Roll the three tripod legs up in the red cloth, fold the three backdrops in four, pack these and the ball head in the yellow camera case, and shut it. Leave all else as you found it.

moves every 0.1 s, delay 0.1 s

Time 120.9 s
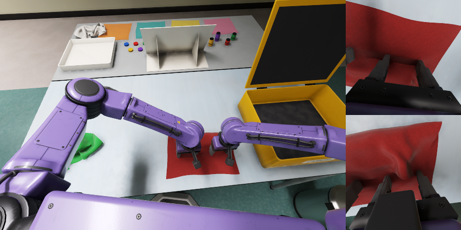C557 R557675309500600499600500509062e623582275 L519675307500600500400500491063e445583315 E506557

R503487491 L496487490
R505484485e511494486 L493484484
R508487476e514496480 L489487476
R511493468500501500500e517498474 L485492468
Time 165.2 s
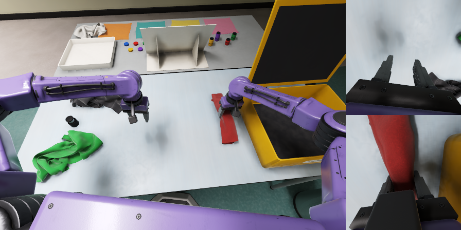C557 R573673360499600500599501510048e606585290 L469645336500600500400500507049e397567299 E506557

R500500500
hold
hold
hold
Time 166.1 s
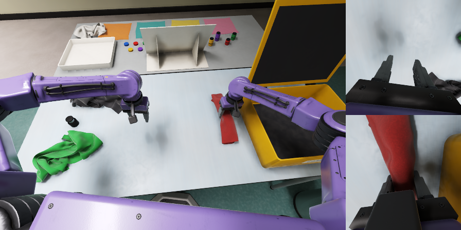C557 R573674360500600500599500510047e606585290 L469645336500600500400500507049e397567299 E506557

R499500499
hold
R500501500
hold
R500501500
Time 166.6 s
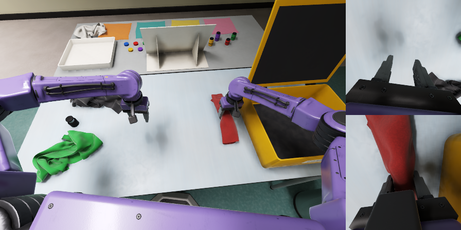C557 R573674360500600500599500510047e606585290 L469645336500600500400500507049e397567299 E506557

R500501499
R500502499
hold
hold
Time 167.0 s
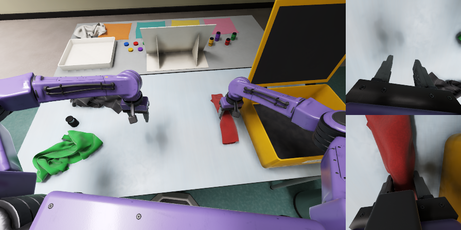C557 R573674360500600501599500510047e606585290 L469645336500600500400500507049e397567299 E506557

R500501500500500500504
hold
R500502500500500500509
hold
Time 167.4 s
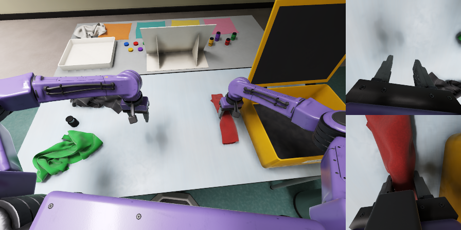C557 R573674360500600501599500510047e606585290 L469645336500600500400500507049e397567299 E506557

R500501500500500500510
R501501500500500500504
R500500500
hold
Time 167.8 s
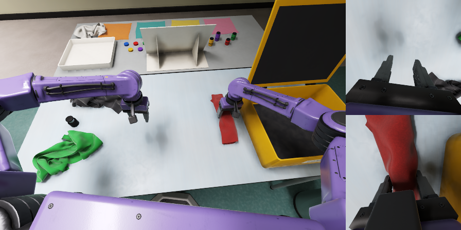C557 R573675360500600501599500510052e606585290 L469645336500600500400500507049e397567299 E506557

R500499499500500500506
hold
R500500500500500500507
hold
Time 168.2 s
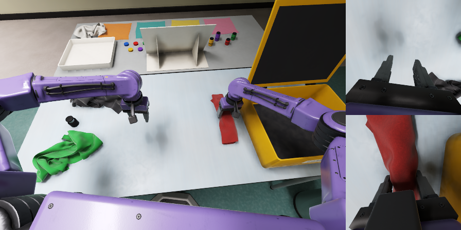C557 R573675359500600501599500510058e606585290 L469645336500600500400500507049e397567299 E506557

R500500500500500500506
R500500500
R500500500500500500506
hold
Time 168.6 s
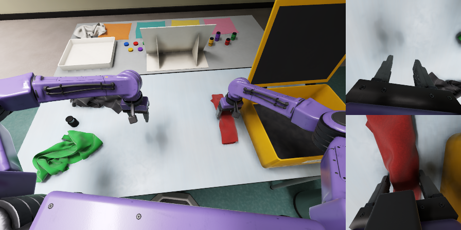C557 R573675359500600501599500510070e606585290 L469645336500600500400500507049e397567299 E506557

R500500500
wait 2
R500497500 L496499499
R500493500 L490497499500499500504
R500486500 L478494498500498500500
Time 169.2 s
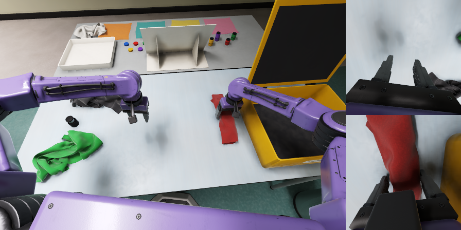C557 R573674359500600501599500510076e606585290 L468645336500600500400500507049e397567299 E506557

R500480500 L467490497500497500503
R500473500 L456488495500496500500
R499469500e508487497 L449487494500496500503e465504462
R500467500 L444488494500496500500
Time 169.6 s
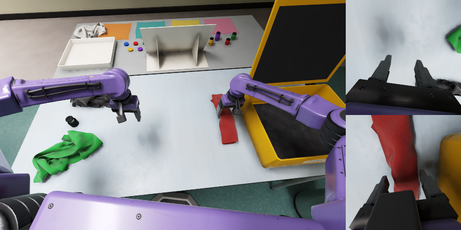C557 R573669359500600501599500510076e607582289 L460642335500600500400500504056e390566292 E506557

R499468499500499500497 L443490494499496501500
R499469499500498500500 L442493493499496501500
R498470498500495500500 L442496493499496501503
R495471495499493500500 L442497494
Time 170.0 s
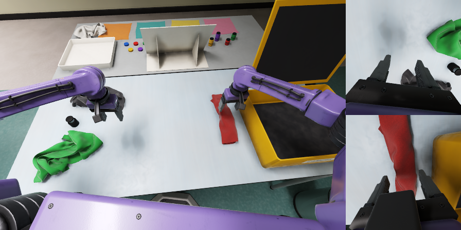C557 R573658359500600501599500511073e610577288 L439639333500600500400500499062e380568278 E506557

R491472493499492500496e505489496 L442498494500497500500
R487473489499491500500 L441498495
R484473486500491500500 L441499495500497501503
R481474483500491500500 L441499496
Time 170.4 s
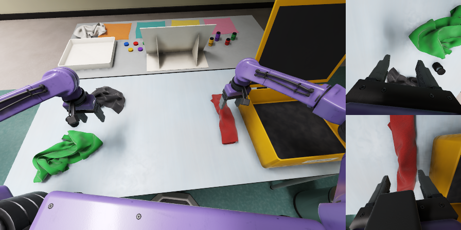C557 R570648357500600501598500520069e612573287 L420638331501600500400501496065e373572264 E506557

R478474480500491500495 L441499496500498501500
R474475477499491500500 L441499496500498501500
R472476475499491500500e502488497 L441499496500497500503
R469477473499491500500e500490499 L441499496
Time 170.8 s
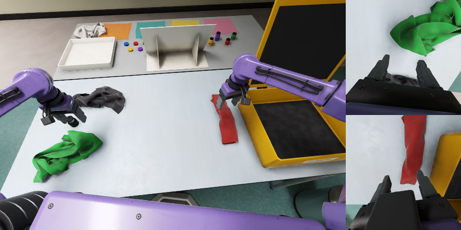C557 R563640350500600501595500530064e613568285 L401637330500600500400500493068e371575253 E506557

R467478471499491500496 L442499496500497501500
R467480472499491500500 L446499497500498501500
R470483474499492500500 L452500497500498501500
R477487479500494500500 L463500498
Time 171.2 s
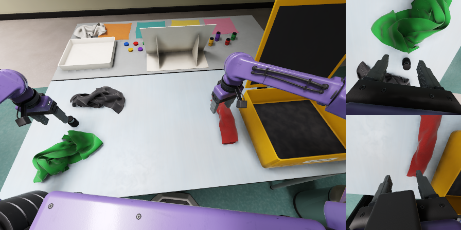C557 R552633341500600500592500540060e613565285 L383637329500600500400500490068e371578246 E506557

R484491485 L474500499
L486500500
R496498496 L494499500
hold
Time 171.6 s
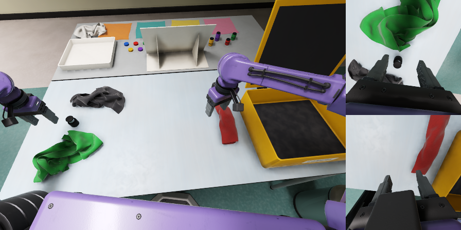C557 R547630337500600501590500544060e612562286 L374637328500600500401500490068e371578244 E506557

hold
R500500500
hold
L500501498
L499501494500502500500
L497503485500505500500
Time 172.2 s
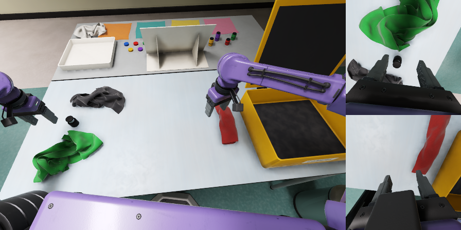C557 R547630336500600500590500544060e612561286 L374637328500600500401500490068e371578244 E506557

L494504475500509500500
L491506464500512500497e503508466
L489507456500515500500e506511457
L488508450499517500500e509512454
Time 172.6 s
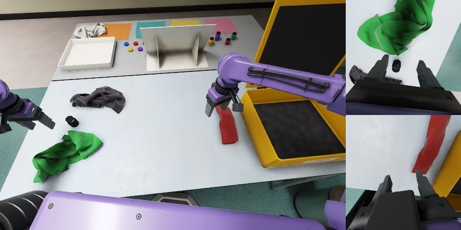C557 R547630336500600500590500544060e612561285 L372638322500600501400500498065e371581237 E506557

L488509448499518500500e513515451
L488509448499518500497e517517450
L488510448499518500500
L488509450499517500500
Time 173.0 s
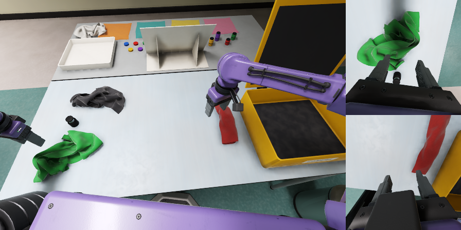C557 R547630337500600500590500544060e612561286 L368641305500600500401500517062e375585222 E506557

L489508454499516500500
L491507462500513500500
L494505472500510500500
L496503482500506500497
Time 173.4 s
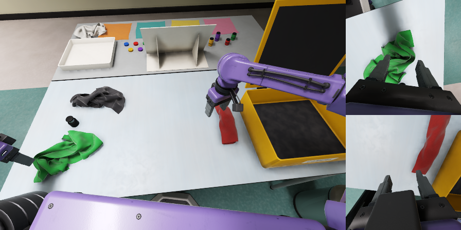C557 R547630337500600500590500544060e612562286 L365644290500600500406500535062e382590208 E506557

hold
hold
hold
hold
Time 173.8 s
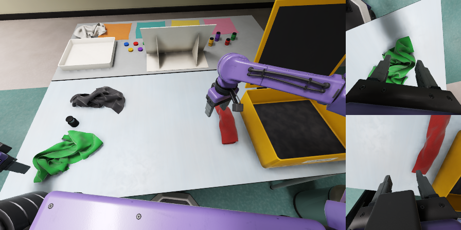C557 R547630336500600500590500544060e612562286 L364645286500600500408500540059e384591204 E506557

hold
L500500500
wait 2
L499500500500502500500
L499500500500504500500
L497501500500508500500e500505503
L496501500500511500500
L494502499500515500500
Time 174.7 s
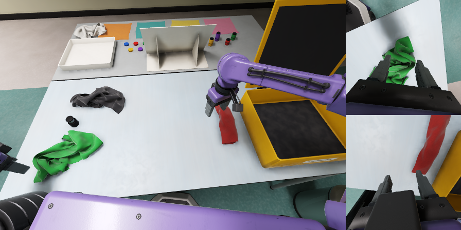C557 R547630337500600500590500544060e612562286 L363645286500600500410500543059e384591204 E506557

L494504499500517500500
L493506499500518500500
L494507500500519500500e502510503
L494508500500519500500e502511503
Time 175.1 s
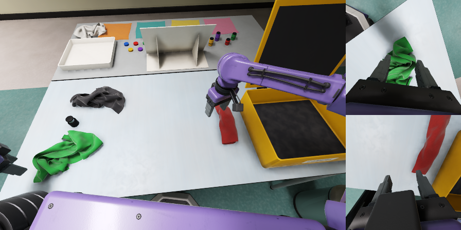C557 R547630337500600500590500544060e612562286 L361646285500600500419500559059e385593205 E506557

L494509500500519500500e503512503
L494511499500519500500
L495512499500519500500
L496514499500519500500
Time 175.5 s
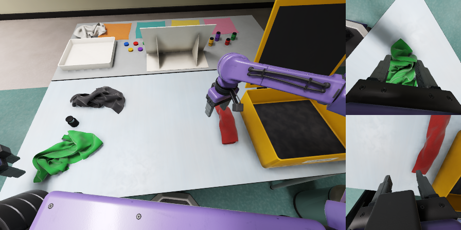C557 R547630336500600500590500544060e612561286 L360649285500600500432500573059e385597206 E506557

L496515499500519500500e501504501
L496516499500519500500e499499500
L497517500500520500497e499498500
L497517500500520500500e498497500
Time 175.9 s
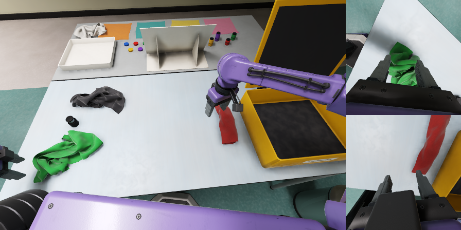C557 R547630336500600500590500544060e612562286 L358654285501600500451501587059e386598206 E506557

L498518500500520500500e498496500
L499519500500519501500e498497501
L499521500500518501500e498496501
L500523500501516500500e499499501
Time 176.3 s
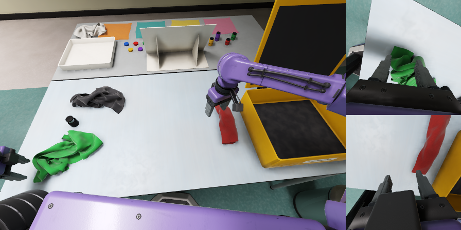C557 R547630336500600500590500544060e612561286 L357660285501600499472501596056e385597207 E506557

L500525499501512500500e498498502
L499529499500507500500e496496504
L500531499e496498505
L500526500500501500500
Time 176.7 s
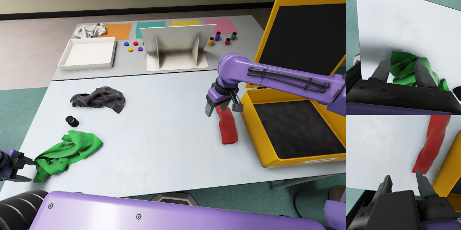C557 R547630336500600500590500544060e612562286 L357667285500600500486500599056e384596208 E506557

L500519500
L500510500
hold
hold
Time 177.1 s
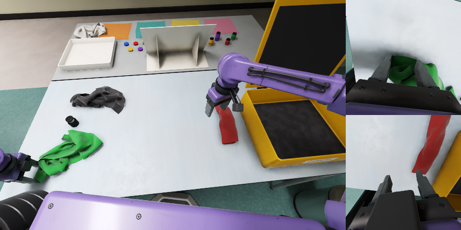C557 R547630336500600500590500544060e612561285 L357675285501600499488501599056e383597209 E506557

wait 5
L500501500
hold
L500502500
L500502500
hold
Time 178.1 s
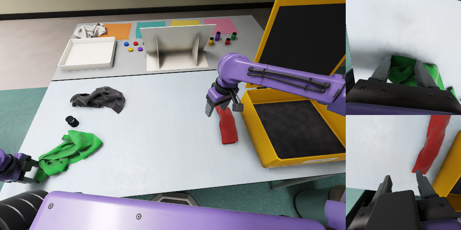C557 R547630337500600500590500544060e612561286 L357676285500600500488500599056e383597209 E506557

L500502500
hold
L500502500
L500502500500500500494
hold
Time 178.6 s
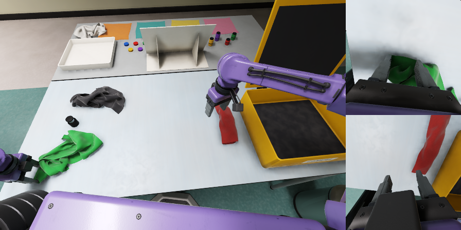C557 R547630337500600500590500544060e612561286 L357676285500600500488500599056e383597209 E506557

hold
L500502499
hold
L500503499
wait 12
L499503499
hold
hold
hold
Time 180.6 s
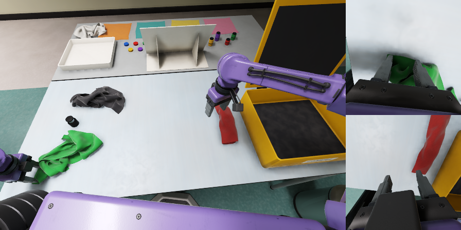C557 R547630337500600500590500544060e612562286 L357676285501600501488499599050e383597209 E506557

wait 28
L500503499499500500493
hold
hold
hold
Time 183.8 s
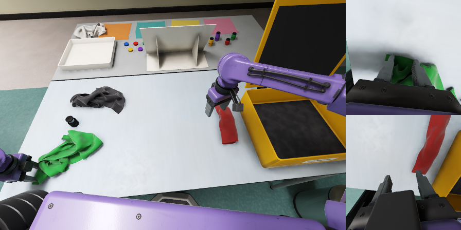C557 R547630337500600500590500544060e612562286 L357676285501600501488499599043e383597209 E506557

L500503499499500500494
hold
hold
hold
L500502499499500500494
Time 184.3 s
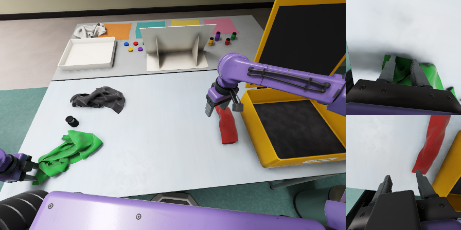C557 R547630337500600500590500544060e612562286 L357676285501600501488500599038e383597209 E506557

hold
L499503499499500500497
hold
L499503499499501501496
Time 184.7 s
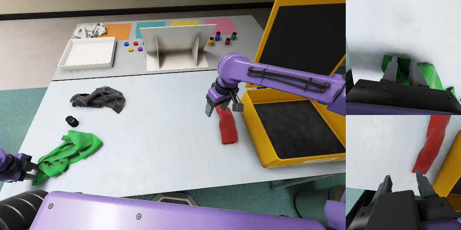C557 R547630337500600500590500544060e612561286 L357676285501600500488500599029e383597209 E506557

hold
L500503498499500500497
L500503498499500500500
L500503498499500500496
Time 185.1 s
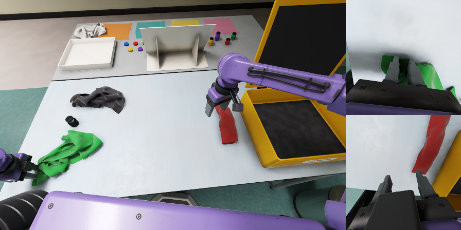C557 R547630337500600500590500544060e612561286 L357676286500600500488500599023e383597210 E506557

hold
L500503498499500500497
hold
L499503499499500500494
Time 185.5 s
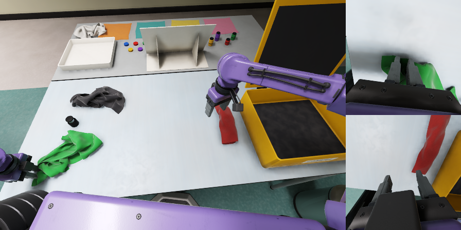C557 R547630337500600500590500544060e612561286 L357676285500600500488500599018e383597210 E506557

hold
L499503499
hold
L499503499500500500495
hold
